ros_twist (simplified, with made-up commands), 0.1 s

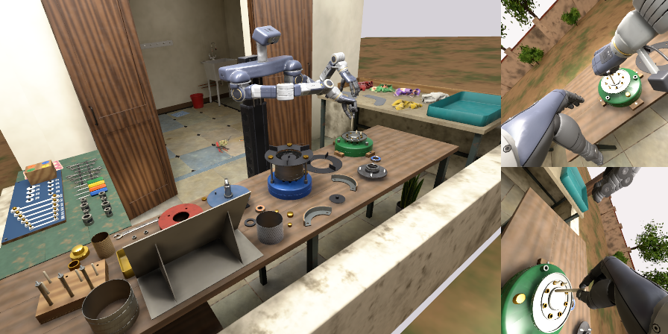R 520 281 203, 44 -11 -89, 48 87 13, 0, tips 16 38 125, 16 55 126, 7 44 68, -10 41 61, -22 41 55. L 372 411 292, -1 0 -100, -100 9 0, 96, tips 15 12 123, 21 -106 124, 4 -106 125, -13 -107 122, -28 -104 102. Base. Camera 1550 -1107 782, -75 46 -47, 56 82 -9

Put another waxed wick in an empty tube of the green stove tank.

right_twist: {linear: {x: -0.006, y: 0.013, z: -0.043}, angular: {x: -0.16, y: -0.04, z: 0.00}}
right_gripper: {position: 0.000}
right_thumb: {thumb_x: 0.000, thumb_y: 0.000, thumb_z: 0.000}
right_index: {index_x: 0.000, index_y: 0.000, index_z: 0.000}
right_middle: {middle_x: 0.000, middle_y: 0.000, middle_z: 0.000}
right_ring: {ring_x: 0.000, ring_y: 0.000, ring_z: 0.000}
right_little: {little_x: 0.000, little_y: 0.000, little_z: 0.000}
left_twist: {linear: {x: 0.000, y: 0.000, z: 0.000}, angular: {x: 0.00, y: 0.00, z: 0.00}}
left_gripper: {position: 0.096}
left_thumb: {thumb_x: 0.000, thumb_y: 0.000, thumb_z: 0.000}
left_index: {index_x: 0.000, index_y: 0.000, index_z: 0.000}
left_middle: {middle_x: 0.000, middle_y: 0.000, middle_z: 0.000}
left_ring: {ring_x: 0.000, ring_y: 0.000, ring_z: 0.000}
left_little: {little_x: 0.000, little_y: 0.000, little_z: 0.000}
cmd_vel: {linear: {x: 0.000, y: 0.000}, angular: {z: 0.00}}
